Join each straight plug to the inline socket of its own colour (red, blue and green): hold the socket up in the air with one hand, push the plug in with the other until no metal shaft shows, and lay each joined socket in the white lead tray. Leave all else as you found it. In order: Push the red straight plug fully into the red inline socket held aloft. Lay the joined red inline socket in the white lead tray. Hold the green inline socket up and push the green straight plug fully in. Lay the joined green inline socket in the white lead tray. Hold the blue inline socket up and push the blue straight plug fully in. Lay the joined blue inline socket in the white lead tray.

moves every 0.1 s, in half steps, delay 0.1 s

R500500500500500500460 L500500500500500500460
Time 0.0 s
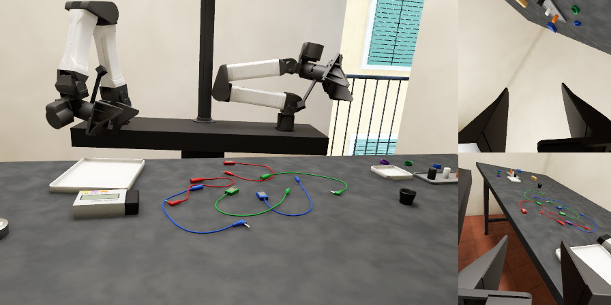C517 R434545493591525468474476407075 L598526518573516433547560565075

R501502496497496503460 L495498495502504500460
R502506490494492509465 L489494485506512499465
R507512479487484518500 L479486470513524499500
R514518468479474528500 L466476455519538498500
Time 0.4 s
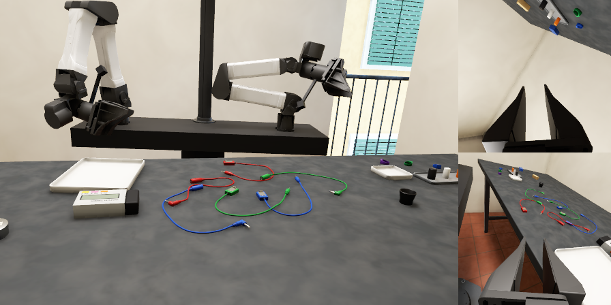C517 R434546492591527470478473406025 L596525516569518430550559564027

R521524456471464534500 L455470440524550496500
R525528448466458539500 L449470430529558493500
R531530448463454542500 L442476424531564489500
R534528446461454542500 L439480421530566487500
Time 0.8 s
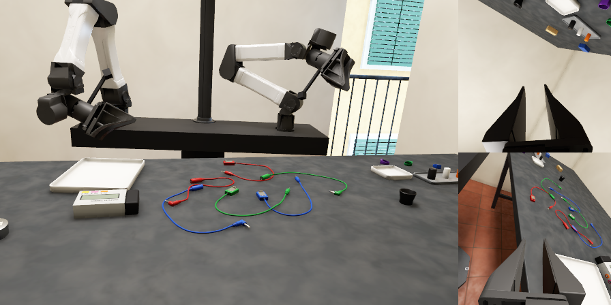C517 R438550484589544485509451413025 L587520503540529413573547549027

R538526445459452539500 L435486420529566484500
R540526444460452538500 L429490421527566482500
R547522443458450535500 L421496421524566479500
R553520445459450533500 L412506421522566479500
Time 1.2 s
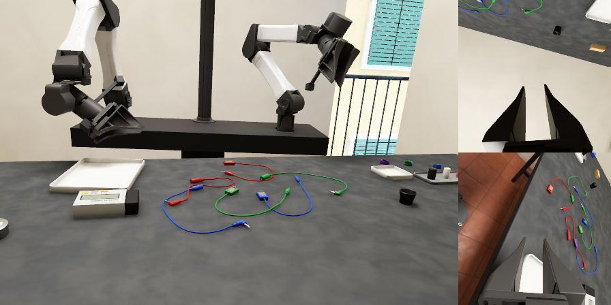C517 R446554473577563497549437439025 L574517487502543410593532517027

R558516446457448533500 L407510426519562480500
R562512449456450530500 L408510436515556481500
R568508451456448530500 L424510450511546482500
R573506452456448528500 L444510468507532487500
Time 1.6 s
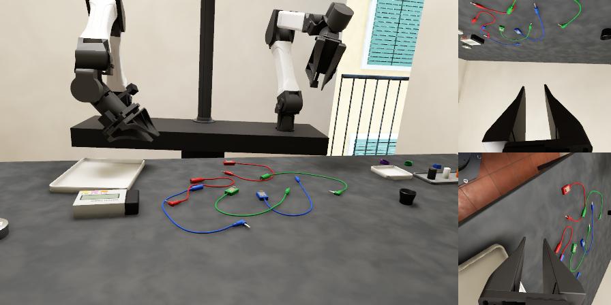C517 R458556462563578499576438481025 L556519473472554421596520479027

R578500457456448528500 L467506482504518493500
R583496463454448528500 L485502492
R588490468455446526500 L497500495501502496500
R591486473455448526500
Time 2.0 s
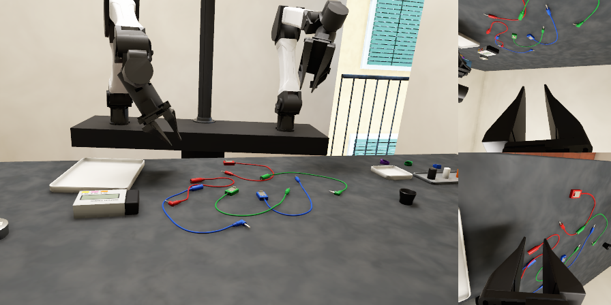C517 R473555454549587493585455528025 L550520470465557426594516469027

R595482480455448524500
R598480487455448524500
R594488494458454521500
R582500502465462518500
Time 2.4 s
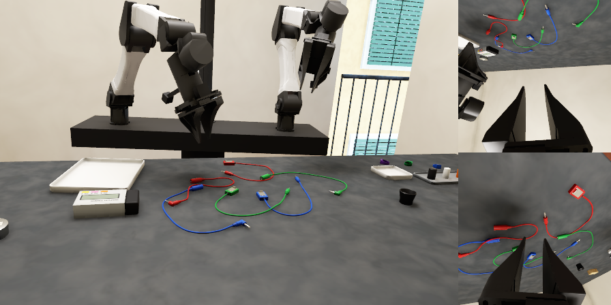C517 R492550450540589480573482566025 L550520470466557426594516469027

R563520503474472514500
R543536500484482508500
R525542500
R511540498498496501500
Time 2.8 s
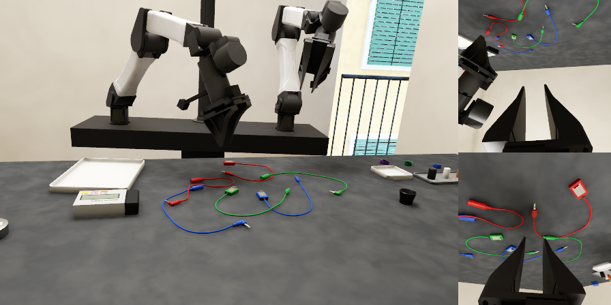C517 R503553451538588472561499579025 L550520470466557426594516469027

R502534500
hold
hold
hold
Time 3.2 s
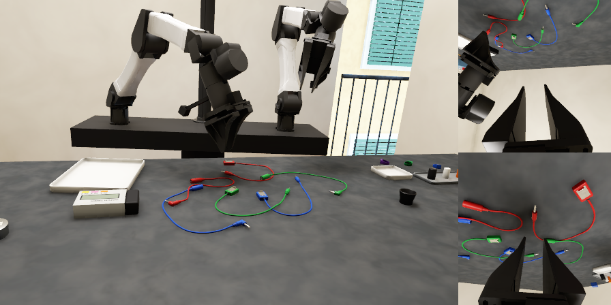C517 R504556450539588471561499579025 L550520470466557426594516469027

R499526498499498504500
R503536497
R505548495497498503500
R508558494495496503500
R509564496495496503500
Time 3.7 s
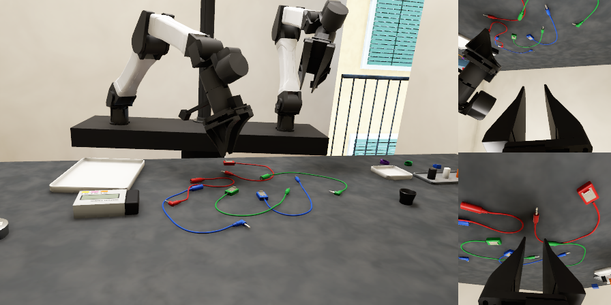C517 R505559450539587470560500580025 L550520470466557426594516469027

R509562496
R504554499
R500546502500498502500
R497538503
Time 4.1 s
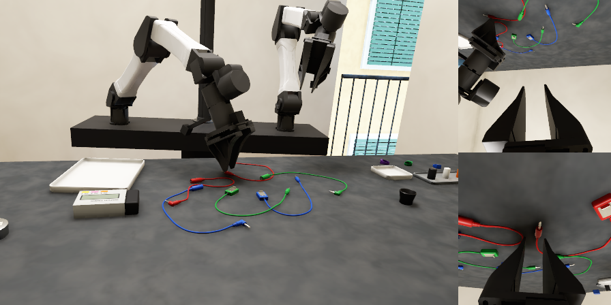C517 R506568448539586468559502580025 L550520470466557426594516469027

R497530503
R499524504
R497524503501498502475
hold
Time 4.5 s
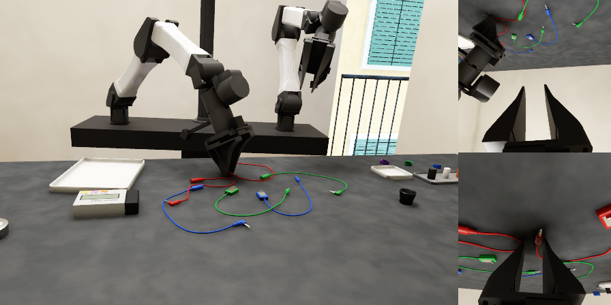C517 R506570448540586468559502580025 L550520470466557426594516469027

hold
hold
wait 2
R497508503 L491498487500504498500
R498490501501500502500 L479500474503510497500
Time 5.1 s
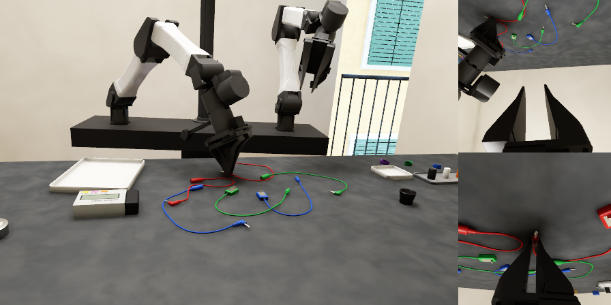C517 R507570448540586468559502581008 L550520470465557426594516469027

R495460497502504500500 L462502454504520493500
R494434492501512496500 L445506437503528488500
R485418484501524486500 L424516424503534486500
R472412472501538478500 L405528417503536486500
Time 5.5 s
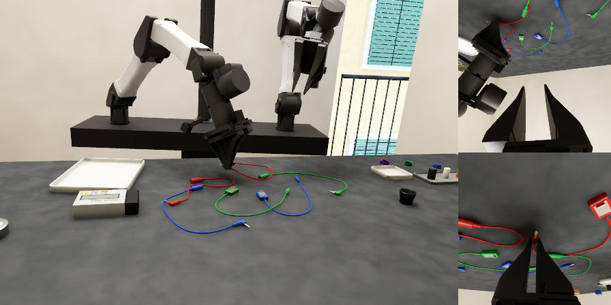C517 R505565448538587469563500578008 L542521460458561433589512455027

R458420463504552468500 L394538420503538486500
R450440461507560465500 L390546430501538486500
R445458466510562461500 L387552439501536486500
R442466469510562459500 L383558449501534486500
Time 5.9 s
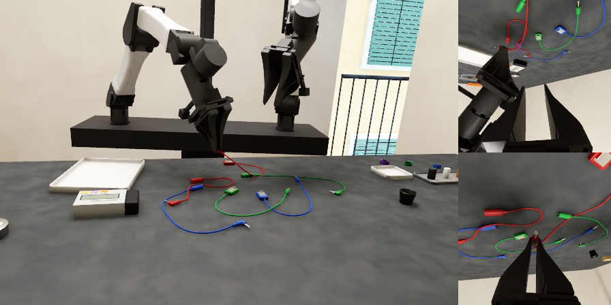C517 R497553441542580458584483551008 L522529446448567447575507435027

R438466475510562457500 L382564459501534488500
R436462476510562457500 L386570470500532490500
R433460479509560455500 L399576477500528490500
R431458481508558452500 L414578483498522491500
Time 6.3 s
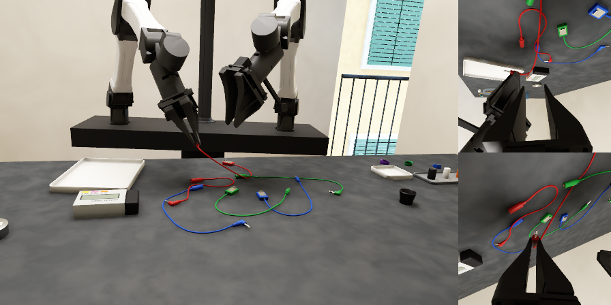C517 R484549436542573446589456510008 L500541439443571460560503420027

R428460484506558450500 L439574487498514493500
R426460490506556450500 L461564490499508498500
R422460497506554450500 L475548492
R421460501505554448500 L487534493
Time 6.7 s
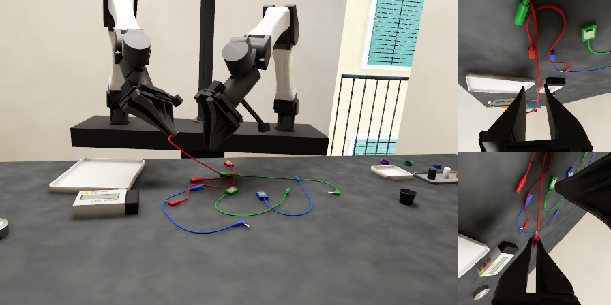C517 R470543433539563433568431475008 L489554437442573464553501415027

R427464505502548451500 L494526499
R434470509500540457500
R451474508500530467500
R465478508500520475500
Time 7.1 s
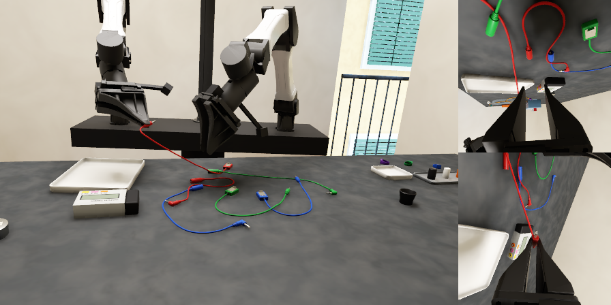C517 R456538434534554423533417456008 L488555435441572463553500415027

hold
hold
R498490501
hold
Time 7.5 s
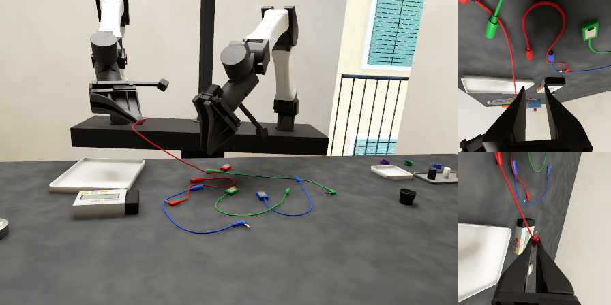C517 R453537434533553422525415453008 L488555435441572463553500415027

hold
R498490500 L497530505503502497500
L495542505
L490558506503504497500
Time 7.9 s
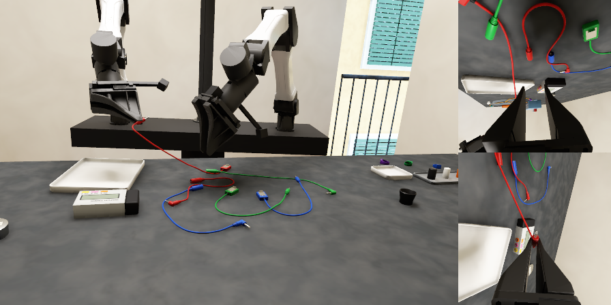C517 R453537434534553422525415453008 L488556435441572464552499415027

L486566505503506497500
L486570505501506496500
L491566504500506498500
L495558505
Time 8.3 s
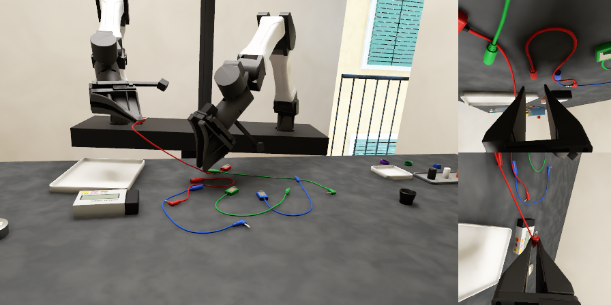C517 R453537434534553422525415453008 L486567436441573466550499413027

L497548503502502499500
L501538504
L501530504
L499524506
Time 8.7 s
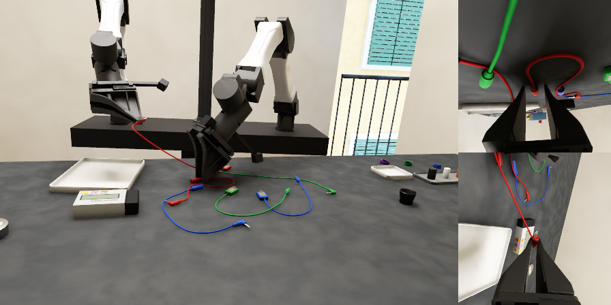C517 R453537434533553422525415453008 L486572435441573466549499413028

L501524506502500499473
hold
L501524506
hold
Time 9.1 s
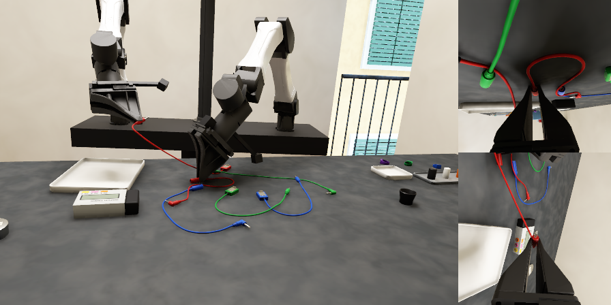C517 R453537434533553422525415453008 L486572435441573466549500413010

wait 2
R499484506 L503508505
R501480513 L501486504502500499500
R506480518 L499454506506498501500
R510486519499502498500 L491418510511494505500
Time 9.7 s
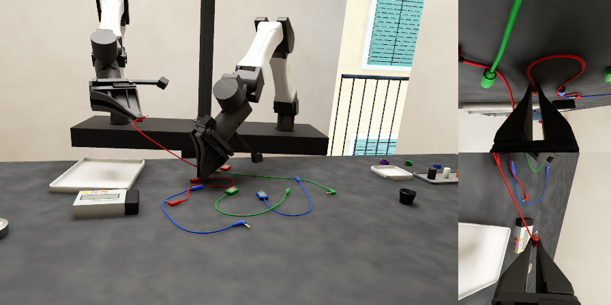C517 R453535436534552421524415454008 L486572436441574467550501413010

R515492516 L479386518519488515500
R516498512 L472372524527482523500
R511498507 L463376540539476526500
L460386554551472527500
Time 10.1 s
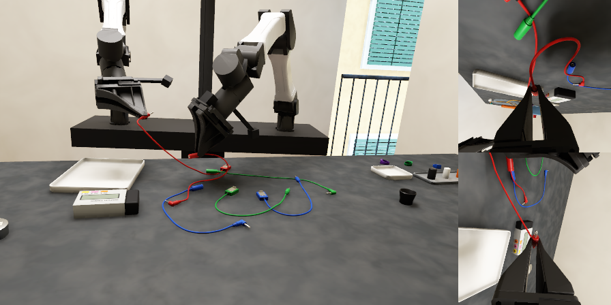C517 R456535438534552421524415454008 L483555441437574475557521421010

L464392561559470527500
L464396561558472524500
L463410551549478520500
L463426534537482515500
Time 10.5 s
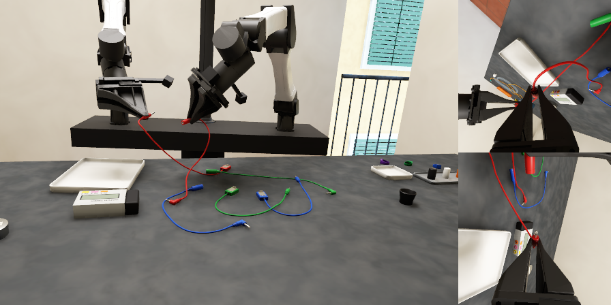C517 R456535438534552421524415454008 L477538452430570490565557450010

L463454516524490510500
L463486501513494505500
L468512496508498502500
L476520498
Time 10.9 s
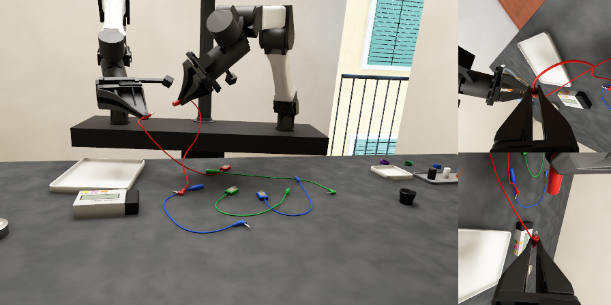C517 R456535438534552421524415454008 L470530454426567494564567463010

L484516496
hold
hold
hold
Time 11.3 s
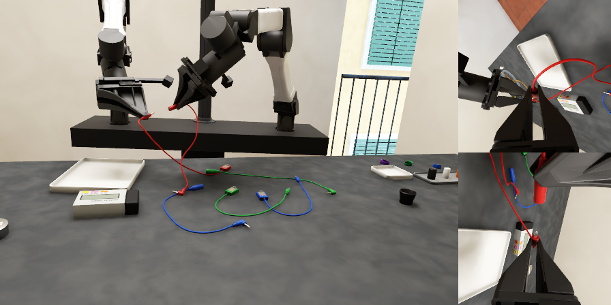C517 R456535438534552421524415454008 L469532454426567495564568464010

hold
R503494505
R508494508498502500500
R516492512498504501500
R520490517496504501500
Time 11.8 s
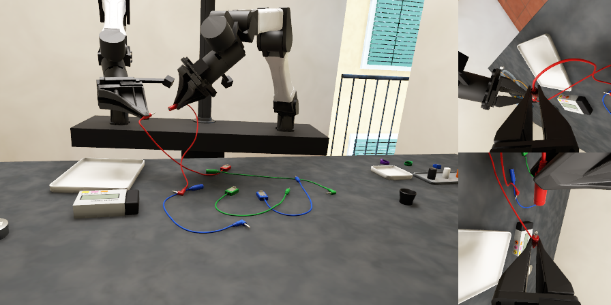C517 R457535439534552421524415454008 L469532454426567495564568464010

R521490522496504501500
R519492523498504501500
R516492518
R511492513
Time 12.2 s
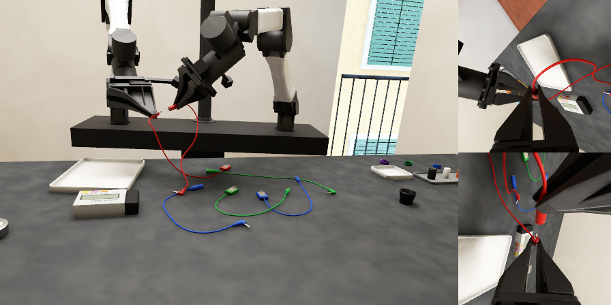C517 R461534442531551420524414455008 L469532454426567495564568464010

R504496509500502500500
hold
hold
R501496504497508503500
